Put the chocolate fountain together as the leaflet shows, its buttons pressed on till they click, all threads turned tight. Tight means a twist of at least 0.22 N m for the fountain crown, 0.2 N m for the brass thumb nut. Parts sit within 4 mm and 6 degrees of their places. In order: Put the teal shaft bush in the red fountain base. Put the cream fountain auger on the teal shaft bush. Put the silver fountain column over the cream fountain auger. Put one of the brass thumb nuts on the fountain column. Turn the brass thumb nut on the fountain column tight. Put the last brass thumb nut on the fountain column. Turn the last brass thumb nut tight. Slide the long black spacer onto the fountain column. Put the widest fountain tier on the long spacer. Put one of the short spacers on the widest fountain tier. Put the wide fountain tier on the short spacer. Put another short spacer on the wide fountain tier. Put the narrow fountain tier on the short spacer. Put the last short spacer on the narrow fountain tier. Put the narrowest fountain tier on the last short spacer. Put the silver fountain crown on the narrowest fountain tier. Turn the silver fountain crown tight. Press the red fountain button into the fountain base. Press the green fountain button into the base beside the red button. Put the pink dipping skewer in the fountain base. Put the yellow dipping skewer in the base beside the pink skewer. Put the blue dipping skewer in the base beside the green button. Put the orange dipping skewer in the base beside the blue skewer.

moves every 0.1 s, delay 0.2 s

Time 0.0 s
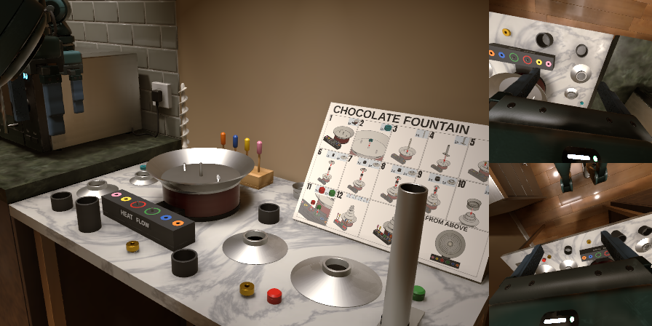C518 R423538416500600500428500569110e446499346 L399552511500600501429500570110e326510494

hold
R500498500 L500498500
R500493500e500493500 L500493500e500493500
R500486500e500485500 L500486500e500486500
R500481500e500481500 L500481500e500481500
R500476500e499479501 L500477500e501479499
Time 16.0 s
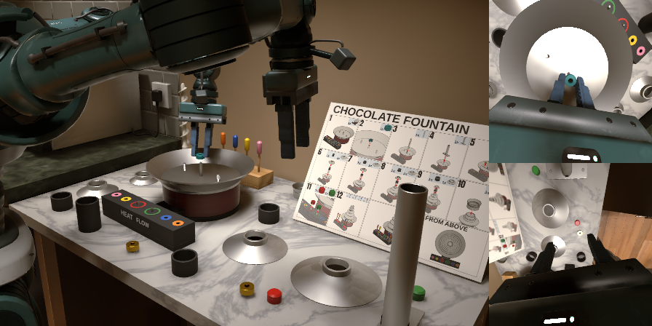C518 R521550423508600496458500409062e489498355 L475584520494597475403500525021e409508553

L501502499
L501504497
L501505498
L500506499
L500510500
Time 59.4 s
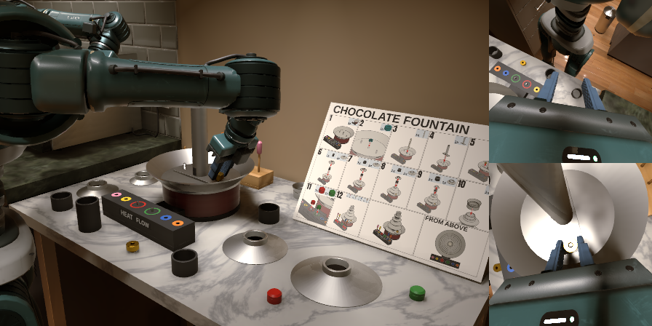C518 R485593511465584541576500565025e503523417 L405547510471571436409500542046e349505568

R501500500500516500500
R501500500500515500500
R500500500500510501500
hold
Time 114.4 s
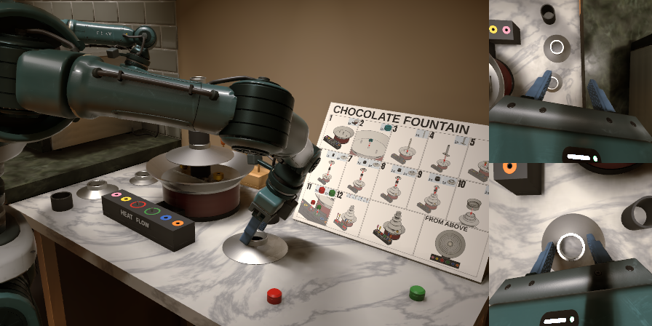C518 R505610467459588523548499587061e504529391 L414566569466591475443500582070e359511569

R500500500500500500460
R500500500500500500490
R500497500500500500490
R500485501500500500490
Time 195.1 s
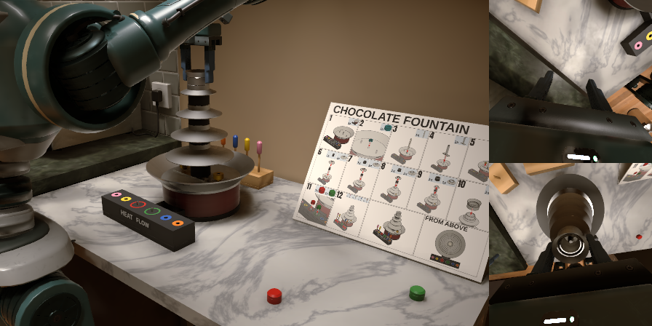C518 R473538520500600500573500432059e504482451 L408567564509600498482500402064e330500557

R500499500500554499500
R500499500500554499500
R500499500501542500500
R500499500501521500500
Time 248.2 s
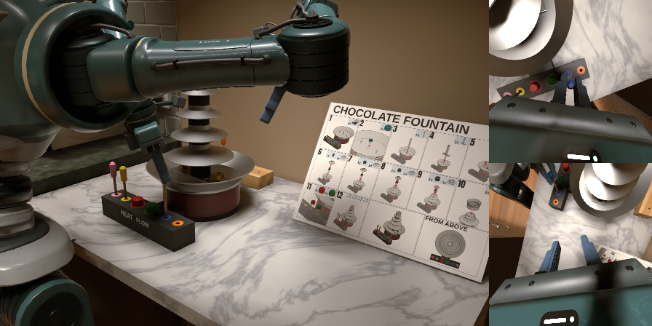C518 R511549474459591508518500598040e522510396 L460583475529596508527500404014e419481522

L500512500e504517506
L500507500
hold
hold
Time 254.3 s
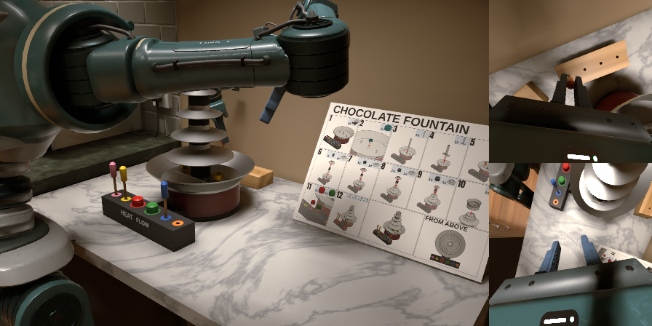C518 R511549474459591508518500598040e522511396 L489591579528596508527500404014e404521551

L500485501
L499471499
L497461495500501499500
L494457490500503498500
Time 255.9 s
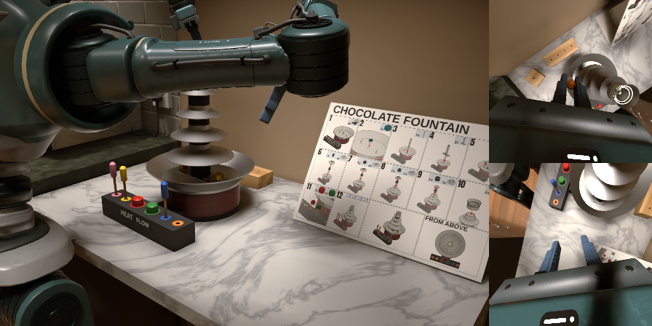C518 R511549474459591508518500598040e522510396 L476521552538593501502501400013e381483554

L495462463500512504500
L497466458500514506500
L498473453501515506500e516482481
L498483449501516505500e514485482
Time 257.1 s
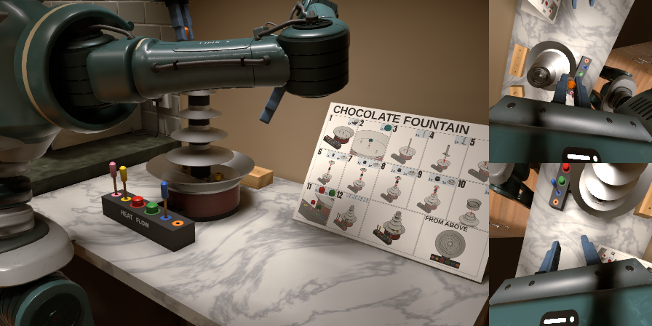C518 R511549474459591508518500598040e522511396 L470518495522596486444500417013e395475542

L497548474500505499500
L497548475500505500500e515511498
L498548476499504500500e516512496
L498549477499504499500
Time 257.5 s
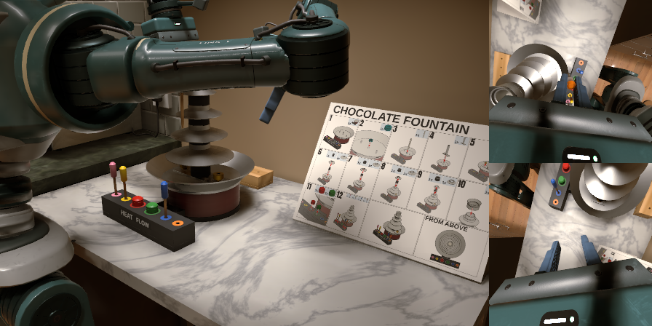C518 R511548474459591508518500598040e522510396 L469539484521596483437500422013e401481543

L497549478500504499500
L497549479500504499500
L498548480499503499500
L498545482499503500500
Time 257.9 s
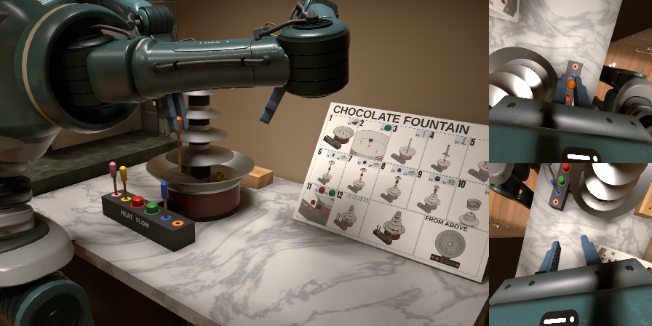C518 R511549474459591508518500598040e522511396 L468559475521596482433500426013e407487541

L498536487500502500500
L499525493
L499513498
hold
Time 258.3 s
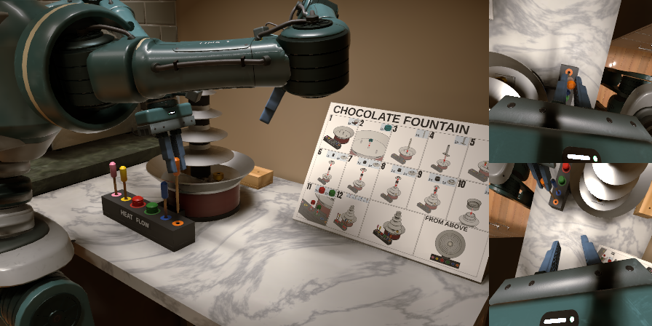C518 R511549474459591508518500598040e522511396 L467578468521596480431500428013e416496536

hold
L500500500
L500500500500500500508
L500502499
L500504499
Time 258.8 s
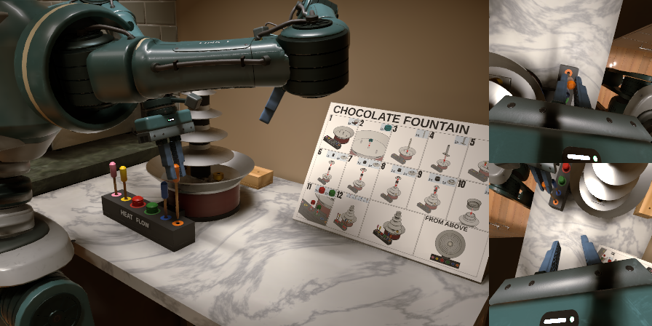C518 R511549474459591508518500598040e522511396 L467579468521596480431500428013e416497536

L500505499
L500506500
L500508500
L500511500e503503498
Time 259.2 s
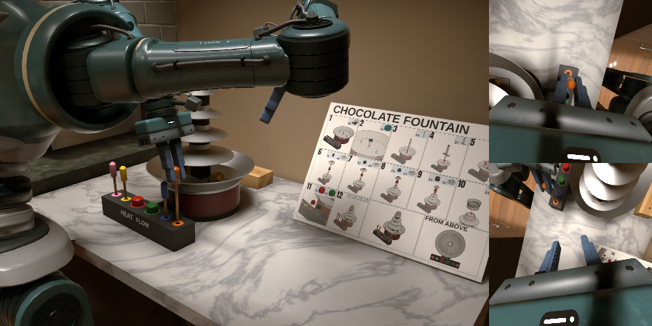C518 R511549474459591508518500598040e522511396 L467580467521596480431500428014e417498536

L500516500e505505496
L500519500
L500517500
L500512500
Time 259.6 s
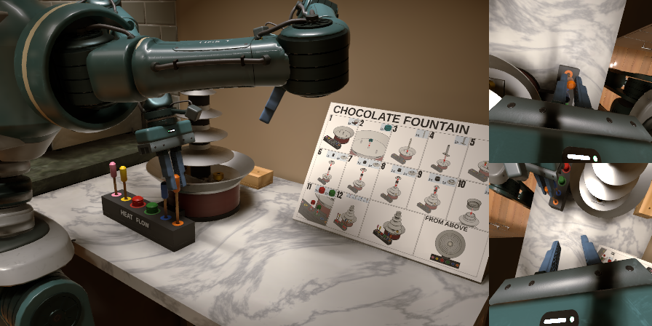C518 R511549474459591508518500598040e522510396 L467586467521596480431500428014e419500535

L500507500
hold
hold
hold
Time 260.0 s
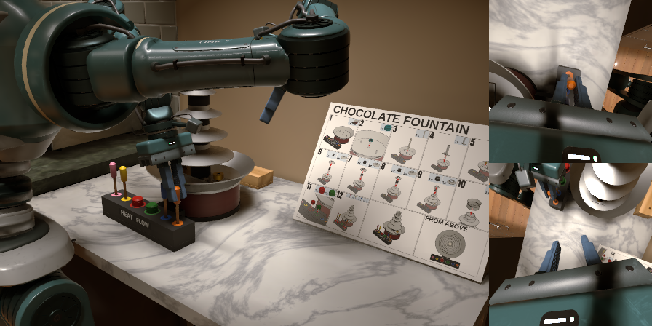C518 R511548474459591508518500598040e522510396 L467590467521596480431500428014e419502534

L500502501500500500527
hold
L500501500
hold
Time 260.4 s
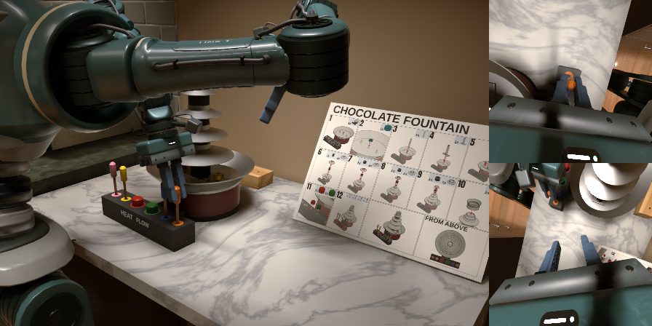C518 R511549474459591508518500598040e522510396 L467591467521596480431500428020e419503534

hold
hold
hold
hold
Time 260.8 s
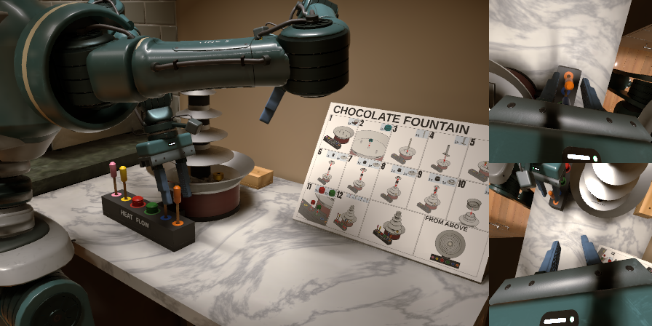C518 R511549474459591508518500598040e522510396 L467591467521596480431500428041e420502534

L500493500
L500482500
L500472500
L500465501
L500460500
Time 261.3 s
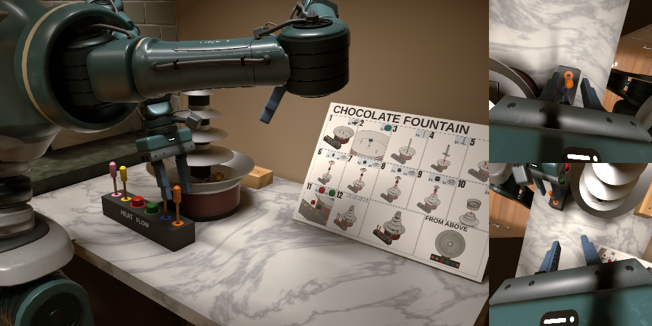C518 R511549474459591508518500598040e522510396 L467587467521596480431500428041e419500535

L500457500
L500457500
L500460500
L500466500
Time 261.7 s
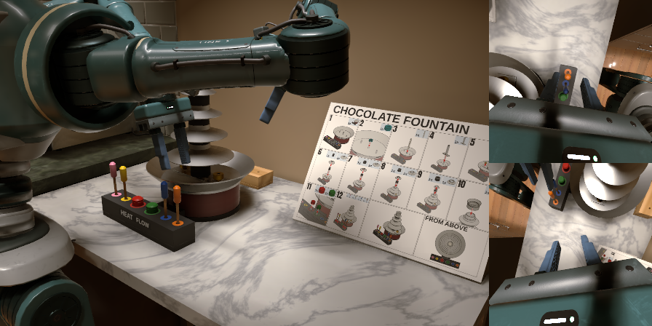C518 R511549474459591508518500598040e522510396 L467570467521596480431500428041e414492537

L501475500
L501486500e497492498
L500495500
hold
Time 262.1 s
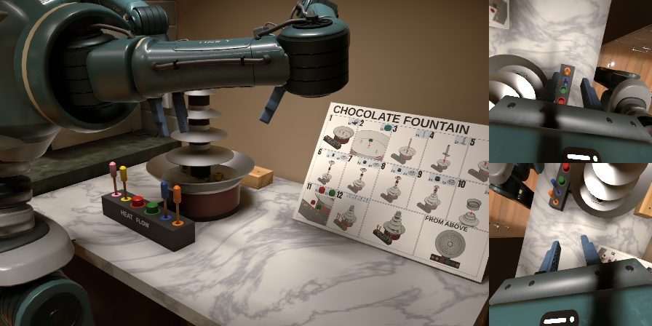C518 R511549474459591508518500598040e522510396 L467554467521596480431500428041e410485537

hold
hold
hold
hold
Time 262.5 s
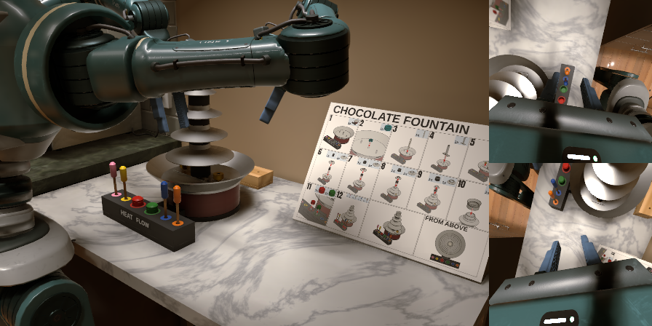C518 R511549474459591508518500598040e522510396 L467553467521596480431500428041e410485537

hold
hold
hold
hold
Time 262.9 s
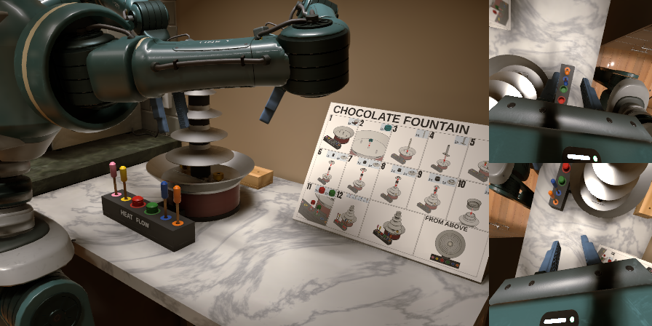C518 R511549474459591508518500598040e522510396 L467553467521596480431500428041e410485537

hold
hold
hold
hold
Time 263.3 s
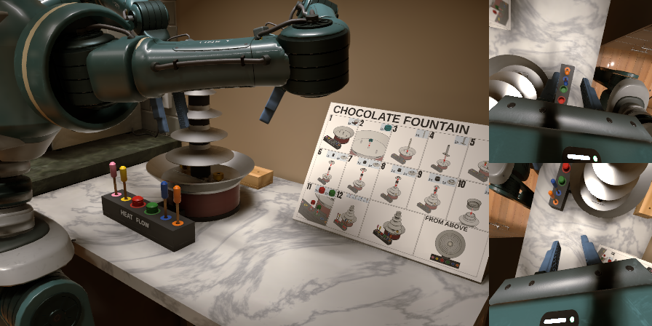C518 R511549474459591508518500598040e522510396 L467553467521596480431500428041e410485537

done
